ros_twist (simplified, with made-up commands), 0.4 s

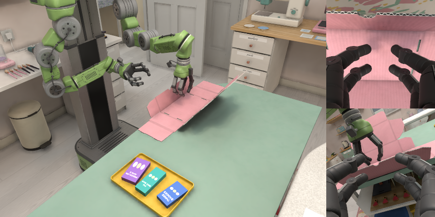R 399 -35 917, 100 2 1, 2 -92 -38, 45, tips 18 -31 146, 18 30 146, -18 30 146, -18 -30 146. L 597 22 869, -1 0 -100, 2 100 0, 30, tips 19 23 147, 18 -23 146, -18 -23 146, -18 22 146. Base. Camera 1199 -888 1517, -51 64 -57, 79 61 -3

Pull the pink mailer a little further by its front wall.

right_twist: {linear: {x: 0.137, y: -0.111, z: 0.064}, angular: {x: 0.34, y: -0.22, z: 0.06}}
right_gripper: {position: 0.050}
right_thumb: {thumb_x: 0.000, thumb_y: -0.027, thumb_z: 0.005}
right_index: {index_x: 0.000, index_y: 0.038, index_z: 0.008}
right_middle: {middle_x: 0.000, middle_y: 0.038, middle_z: 0.008}
right_ring: {ring_x: 0.000, ring_y: -0.038, ring_z: 0.008}
left_twist: {linear: {x: -0.061, y: 0.002, z: -0.087}, angular: {x: 0.00, y: 0.00, z: 0.00}}
left_gripper: {position: 0.030}
left_thumb: {thumb_x: 0.000, thumb_y: 0.000, thumb_z: 0.000}
left_index: {index_x: 0.000, index_y: 0.000, index_z: 0.000}
left_middle: {middle_x: 0.000, middle_y: 0.000, middle_z: 0.000}
left_ring: {ring_x: 0.000, ring_y: 0.000, ring_z: 0.000}
cmd_vel: {linear: {x: 0.000, y: 0.000}, angular: {z: 0.000}}
